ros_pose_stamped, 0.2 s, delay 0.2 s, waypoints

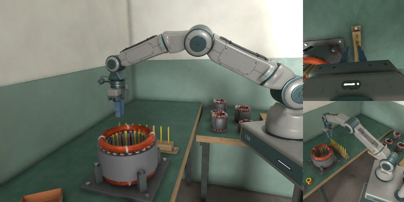R 690 -245 166, 1 0 -100, -44 -90 -1, 24. Base. Camera 650 639 459, -12 -96 -27, -99 13 -4
pose: {position: {x: 0.6897, y: -0.2446, z: 0.1664}, orientation: {x: -0.974, y: 0.227, z: -0.006, w: 0.001}}
gripper: {position: 0.0240}
base: {forward: 0.0000, left: 0.0000, turn_left: 0.000}

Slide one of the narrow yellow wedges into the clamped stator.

pose: {position: {x: 0.6898, y: -0.2540, z: 0.1482}, orientation: {x: -0.974, y: 0.227, z: -0.006, w: 0.001}}
base: {forward: 0.0003, left: 0.0000, turn_left: 0.001}
